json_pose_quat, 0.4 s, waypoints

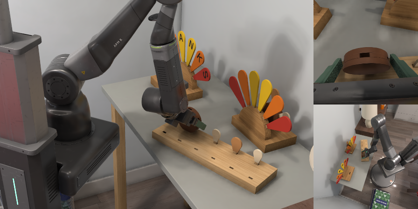R 328 -312 65, 71 -25 -66, -33 -94 0, 102. Base. Camera -984 -744 934, 79 34 -51, 40 -92 1
{"arm": {"position": [0.328, -0.312, 0.065], "rotation": [0.072, 0.897, -0.154, 0.407], "gripper": 0.102}, "base": [0.000, 0.000, 0.000]}

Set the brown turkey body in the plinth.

{"arm": {"position": [0.328, -0.312, 0.064], "rotation": [0.071, 0.895, -0.159, 0.410], "gripper": 0.050}}
